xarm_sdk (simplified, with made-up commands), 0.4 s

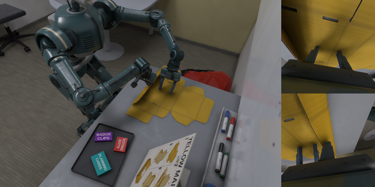R 460 5 804, 1 43 -90, -100 2 0, 0. L 557 41 768, -1 -44 -90, 100 -3 0, 59. Base. Camera 773 -712 1531, -31 62 -72, 88 47 3
right.set_servo_cartesian([459.8, 4.7, 804.3, 179.9, 25.5, -91.1])
right.set_gripper_position(0)
left.set_servo_cartesian([557.1, 40.9, 767.7, 179.7, 26.1, 88.2])
left.set_gripper_position(458)
base.move(0.0, 0.0, 0.0)

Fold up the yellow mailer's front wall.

right.set_servo_cartesian([474.1, 4.3, 783.0, 179.9, 25.3, -91.2])
left.set_servo_cartesian([554.5, 41.7, 749.8, 179.8, 25.2, 88.0])
left.set_gripper_position(460)
base.move(-0.1, -0.1, 0.0)
